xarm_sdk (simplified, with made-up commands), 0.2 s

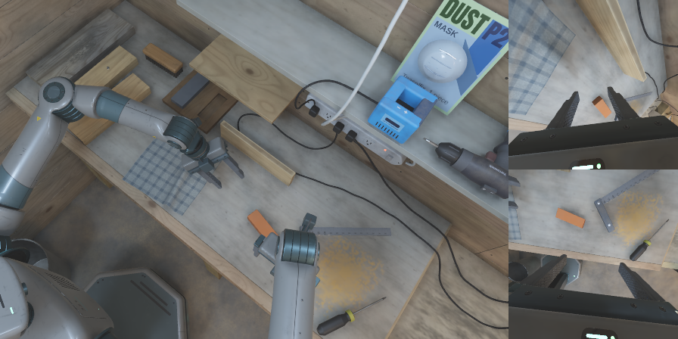R 495 -387 231, 0 0 -100, 0 -100 0, 128. L 644 -102 97, 17 -48 -86, 74 -51 44, 70. Base. Camera 318 -373 1193, 34 19 -92, 61 -79 6
right.set_servo_cartesian([495.0, -387.5, 230.7, -179.9, 0.1, 0.0])
right.set_gripper_position(850)
left.set_servo_cartesian([643.9, -102.4, 96.6, 153.0, 15.4, 47.4])
left.set_gripper_position(463)
base.move(0.0, 0.0, 0.0)

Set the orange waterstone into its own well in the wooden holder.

right.set_servo_cartesian([495.0, -387.6, 230.6, -179.9, 0.0, 0.0])
left.set_servo_cartesian([626.0, -175.7, 98.4, 161.7, 25.7, 57.5])
base.move(-0.1, -0.1, 0.0)
